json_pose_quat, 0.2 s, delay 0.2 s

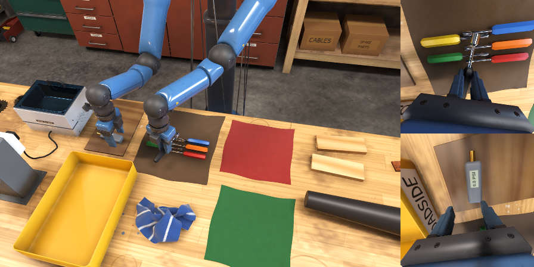R 570 -332 944, 0 0 -100, -100 10 0, 60. L 590 -133 937, 0 0 -100, 37 93 0, 20. Camera 1181 131 1799, -61 -13 -78, -16 99 -4
{"right": {"position": [0.570, -0.332, 0.944], "rotation": [0.002, 0.673, -0.740, 0.001], "gripper": 0.060}, "left": {"position": [0.590, -0.133, 0.937], "rotation": [0.001, -0.191, -0.982, 0.000], "gripper": 0.020}}

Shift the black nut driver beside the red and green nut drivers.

{"left": {"position": [0.590, -0.136, 0.936], "rotation": [0.001, -0.255, -0.967, 0.000], "gripper": 0.000}}
